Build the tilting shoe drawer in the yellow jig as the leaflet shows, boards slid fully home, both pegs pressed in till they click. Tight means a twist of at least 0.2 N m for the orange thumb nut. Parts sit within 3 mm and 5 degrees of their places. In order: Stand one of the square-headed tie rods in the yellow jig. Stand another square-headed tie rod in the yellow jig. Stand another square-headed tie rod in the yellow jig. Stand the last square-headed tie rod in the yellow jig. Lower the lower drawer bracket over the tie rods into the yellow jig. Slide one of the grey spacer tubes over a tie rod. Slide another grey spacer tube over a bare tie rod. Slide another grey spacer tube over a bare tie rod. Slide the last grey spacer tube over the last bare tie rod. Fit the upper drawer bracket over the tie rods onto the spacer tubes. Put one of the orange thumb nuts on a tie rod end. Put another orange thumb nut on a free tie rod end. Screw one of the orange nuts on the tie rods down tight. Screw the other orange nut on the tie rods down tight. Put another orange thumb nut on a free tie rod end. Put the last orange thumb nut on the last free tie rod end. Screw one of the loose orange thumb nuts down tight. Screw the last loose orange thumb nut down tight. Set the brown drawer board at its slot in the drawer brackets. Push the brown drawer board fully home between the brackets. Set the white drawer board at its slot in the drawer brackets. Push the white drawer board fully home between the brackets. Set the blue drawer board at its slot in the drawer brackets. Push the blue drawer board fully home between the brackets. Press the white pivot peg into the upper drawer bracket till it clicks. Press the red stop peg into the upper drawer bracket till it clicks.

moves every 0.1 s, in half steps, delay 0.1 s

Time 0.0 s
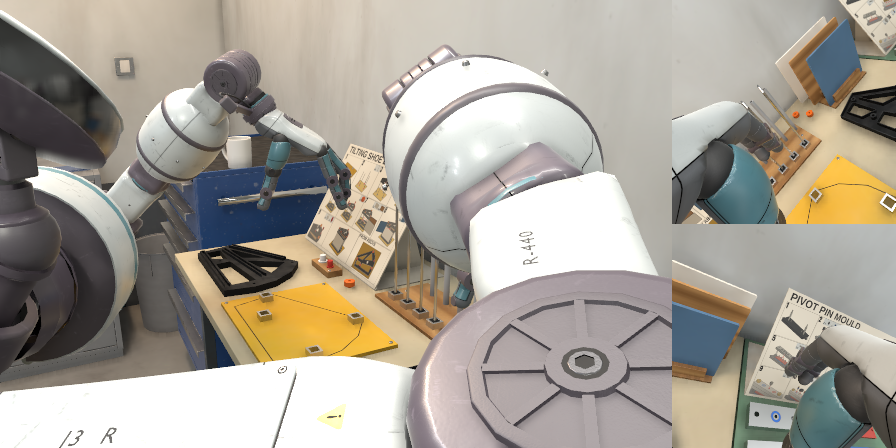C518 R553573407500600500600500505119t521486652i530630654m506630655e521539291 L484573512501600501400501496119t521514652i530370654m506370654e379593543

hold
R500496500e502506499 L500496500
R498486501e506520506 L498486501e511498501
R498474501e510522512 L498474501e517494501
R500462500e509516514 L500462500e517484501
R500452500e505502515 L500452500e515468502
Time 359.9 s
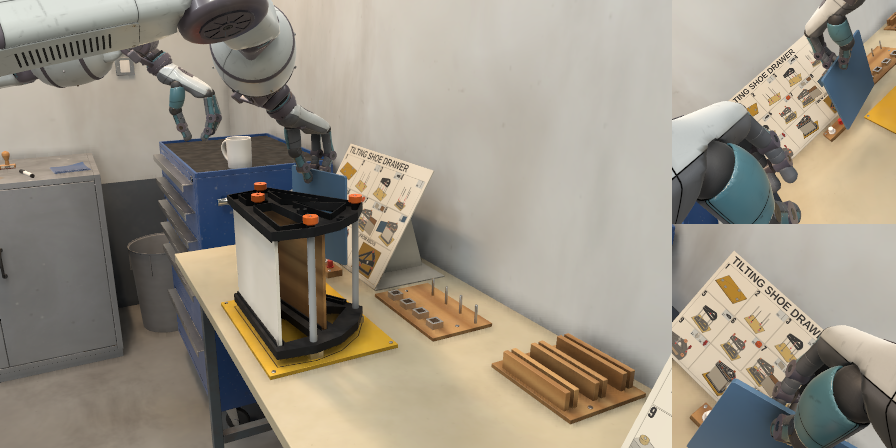C518 R482574575508600502576492564000t521548653i534568654m509569654e462485445 L414555612501600501401501484020t521462653i534422655m509422654e276521606

R385514515500484500500e489490518
R385510500498482501500e491486511
R382510491498482501500e494488506
R384508484498480501500e495488504
R386510483498480501500e495492506
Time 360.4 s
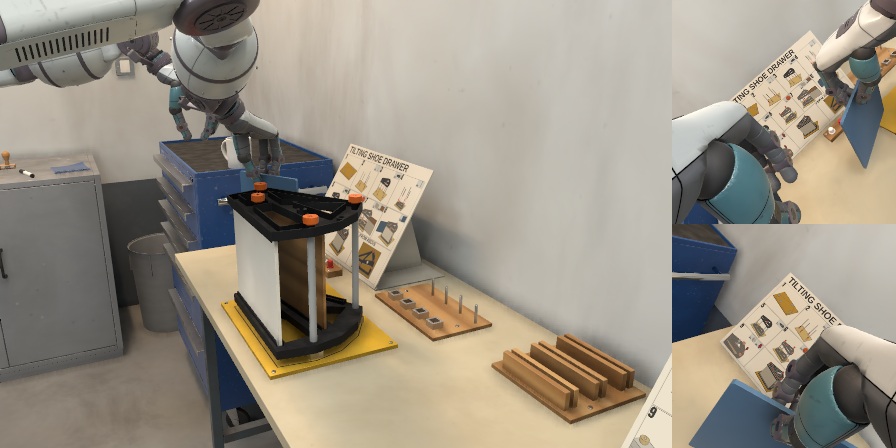C518 R453577577508600503567492574000t521548653i534568654m509569654e459482450 L414555612501600501401501484020t521462653i534422655m509422654e276521606

R394510483498482501500e494492508
R412514479496484501500e495494506
R438518477498486501500e500500500
R474520479
R504520480499496503500
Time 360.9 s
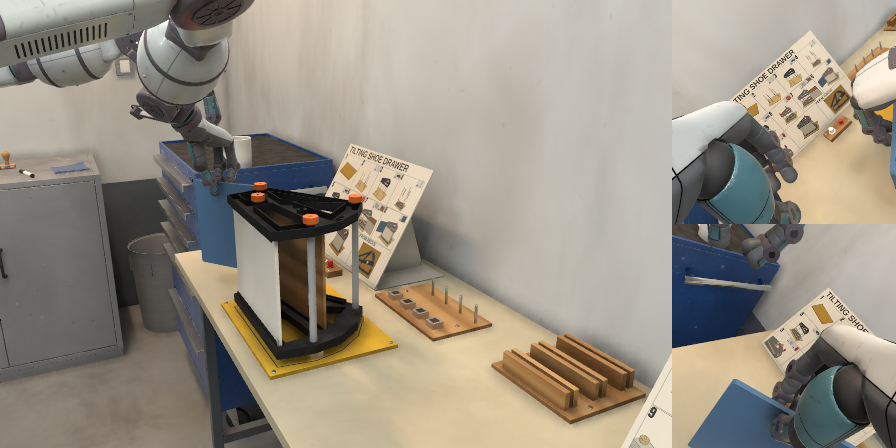C518 R431580571508600503555493583000t521548653i534568654m509569654e458481451 L414555612501600501401501484020t521462653i534422655m509422654e276521606

R515510487
hold
hold
hold
hold
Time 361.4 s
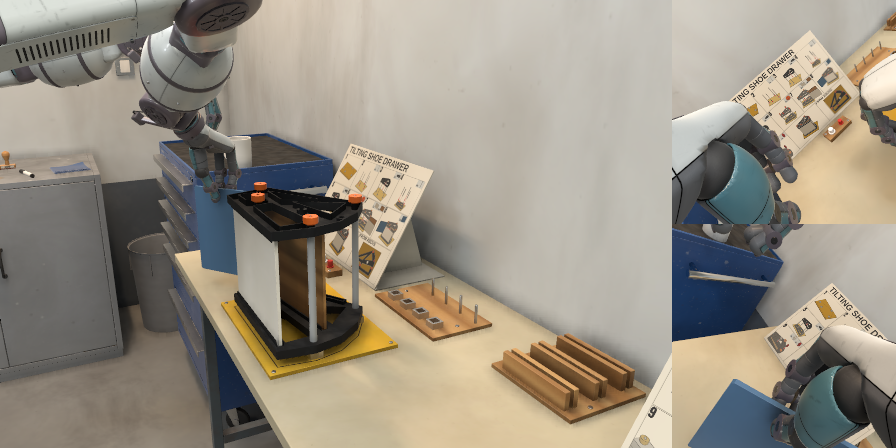C518 R433583569507600503554494584000t521548653i534568654m509569654e459483449 L415555612501600501401501484020t521462653i534422655m509422654e276521606

hold
R505502496499504498500
R508502493501508496500
R512502490
R513500488501504497500
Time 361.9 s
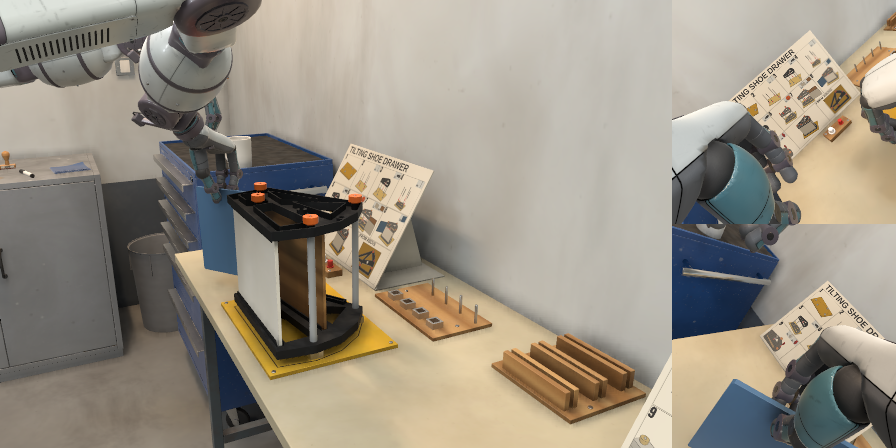C518 R434583568509600503557493582000t521548653i534568654m509569654e459483449 L415555612501600501401501484020t521462653i534422655m509422654e276521606

R517500486
R517498486e505492484
R519498488501500502500e507494481
R519494488501500504500e509496476
R513498489m499491495e507500483
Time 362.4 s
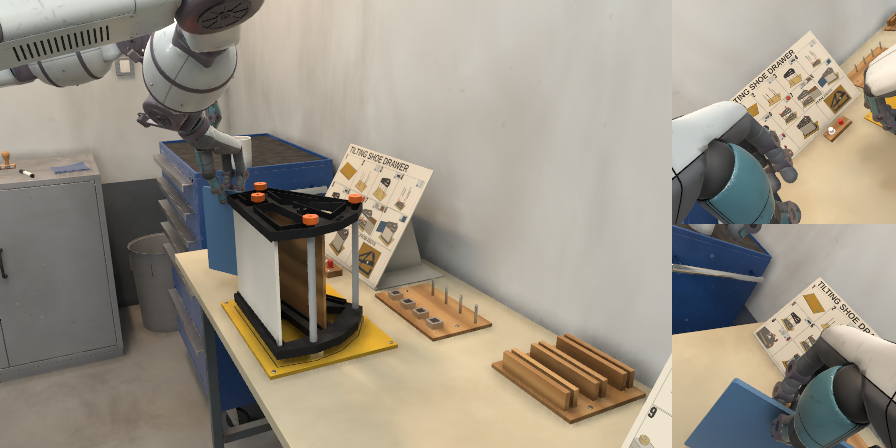C518 R438583565509600504558492581000t521548653i534568654m509569654e461482445 L414555612501600501401501484020t521462653i534422655m509422654e276521606

hold
R500498500
hold
hold
hold
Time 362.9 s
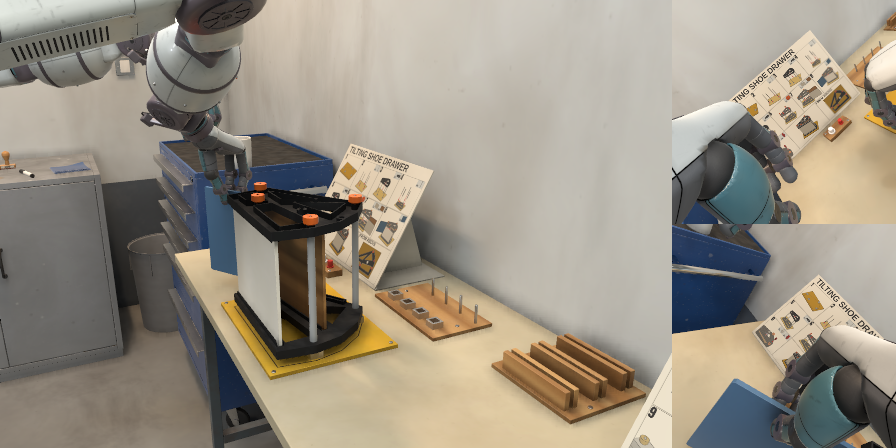C518 R439583565508600504558493581000t521548653i534568654m508569654e462482443 L414556612501600501401501484020t521462653i534422655m509422654e276521606

hold
hold
R502498499
R504498499
R507498496
R508498493
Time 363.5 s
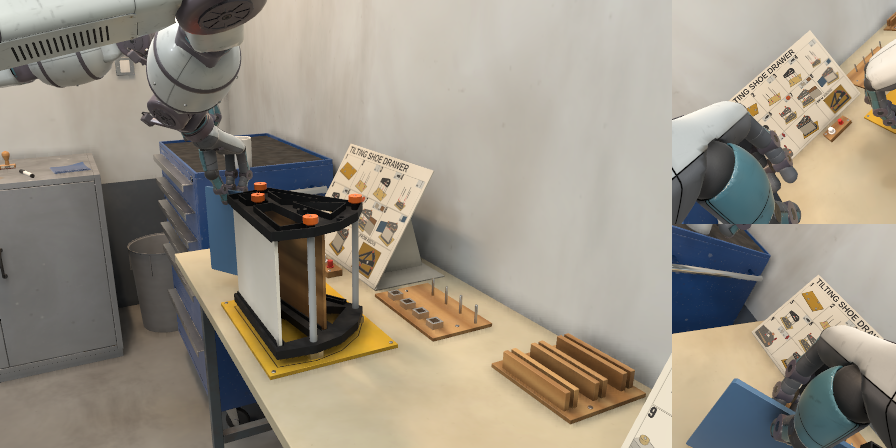C518 R439583565508600504558493581000t521548653i534568654m508569654e462482443 L414555612501600501401501484020t521462653i534422655m509422654e276521606

R510498493
R510498493
R510498493
R510500493497500499500
R510500493
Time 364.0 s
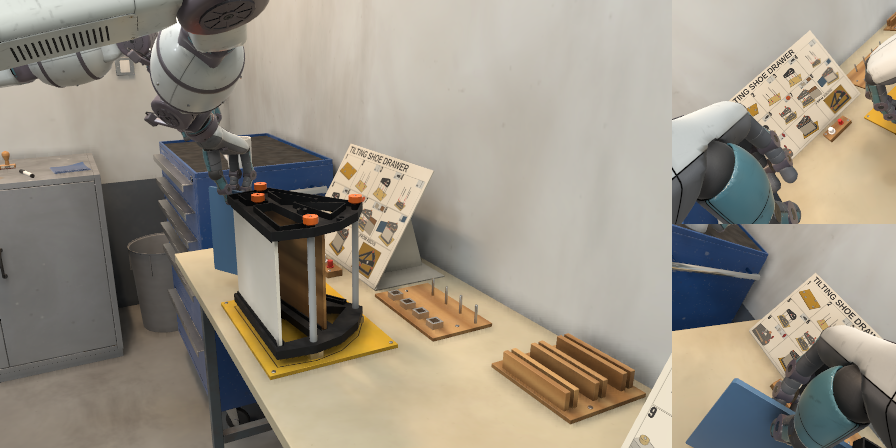C518 R442582563508600504558493581000t521547653i534568654m508569654e463482441 L414555612501600501401501484020t521462653i534422655m509422654e276521606

R510498493
R506498494
hold
hold
hold
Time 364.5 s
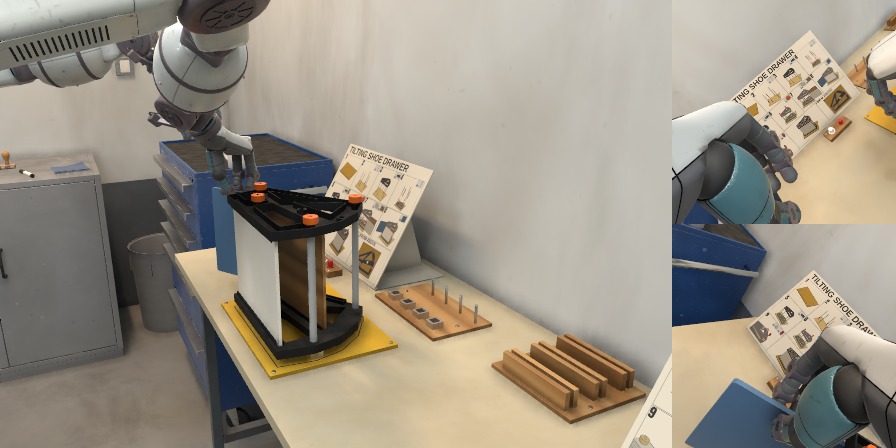C518 R444582561508600503558493581000t521547653i534568654m508569654e463482439 L414555612501600501401501484020t521462653i534422655m509422654e276521606

R511498495
R521500487499500498500e504494486
R531500480i497489495e507494477
R534500475499500498500e507492475
R533498477
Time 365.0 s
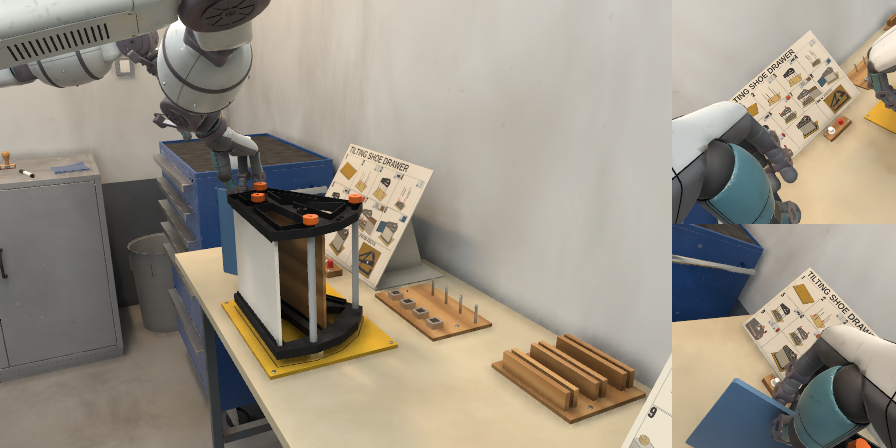C518 R448583559508600503558493581000t521547653i534568654m508569654e464482437 L414556612501600501401501484020t521462653i534422655m509422654e276521606

R524498484t502516495i498492497m500493497
R512500492t501505498i500497499m500498499
Rt500499500i501500500m500501500
Ri500501500
Rm500501500
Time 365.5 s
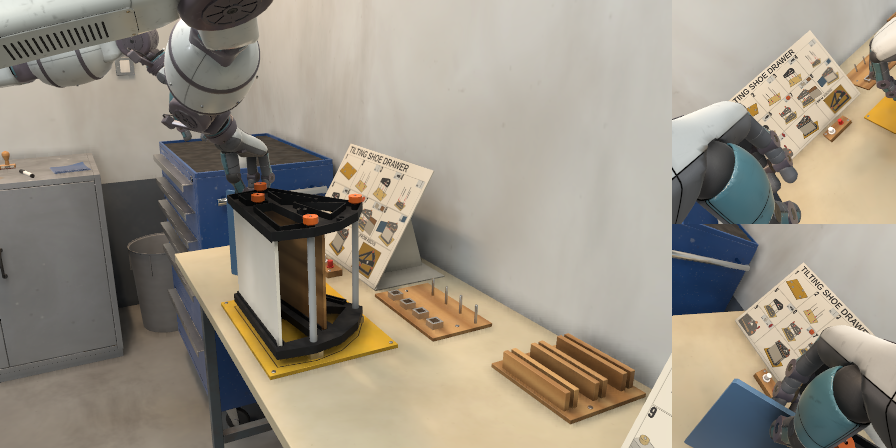C518 R453583556509600503558493581004t521545653i534568654m509570654e466481432 L414555612501600501401501484020t521462653i534422655m509422654e276521606

Rt500500499i499501500m500501500
Rt500498500i500503500m500503500
Rt500493500i500508500m500507500
Rt500492500i500508500m500507500
Rt500495500m500504500
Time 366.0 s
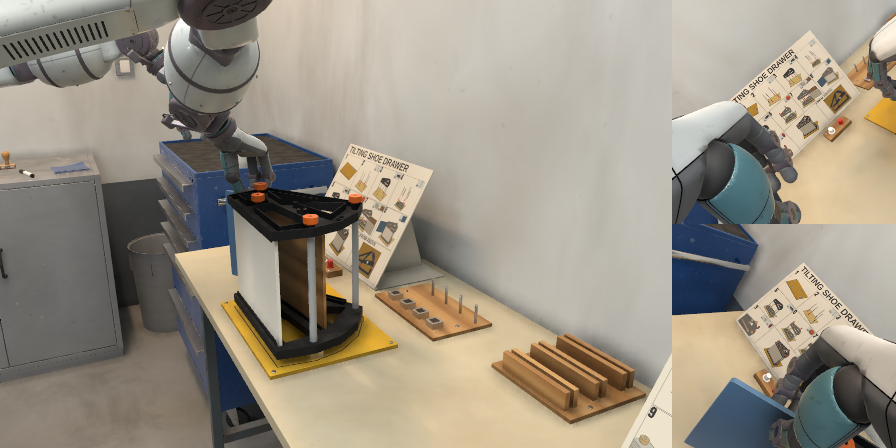C518 R453583556509600503558493581014t521541653i534575654m509576654e465481432 L414555612501600501401501484020t521462653i534422655m509422654e276521606

hold
hold
R498498501 L501500497
R497484503 L502506485498500501500
R493468504 L503516470496500501500
R489446505e489462499 L504526453494500500500
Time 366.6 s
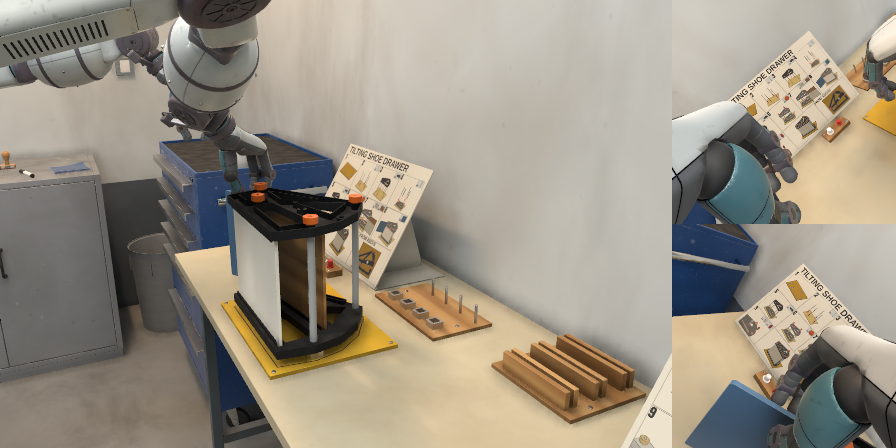C518 R452581556509600503558493581020t521538653i533578654m509578654e465481432 L415556610500600500401500484020t521462653i534422655m509422654e276521606

R490434501e486450496 L507536441491498499500
R501428477500502500500 L511546427487498498500
R516436443499506503500 L515562422483496499500
R533446416499506503500e509462409 L524572423477496499500
R539456404499506503500e508466399 L532580427473496500500
